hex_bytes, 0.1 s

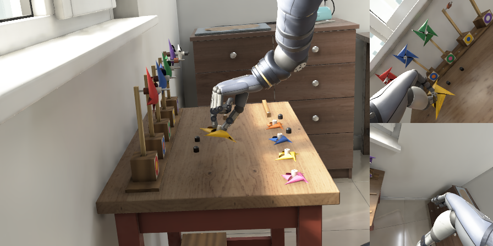R 377 -26 1610, 0 100 0, -76 0 65, 96, tips 15 -12 123, 21 106 124, 4 106 125, -13 107 122, -28 104 102. L 59 314 1013, -34 94 -7, 92 32 -23, 0, tips 15 -39 125, 15 -61 126, 7 -45 65, -10 -42 58, -22 -41 53. Base. Camera 393, -2 29 96, 100 8 0

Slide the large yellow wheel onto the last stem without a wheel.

8008008008008008000008008008008008008008008008008008008008008008008907AB79D8C77A585EFFF800800800800800800800800800800800800800800800800800800
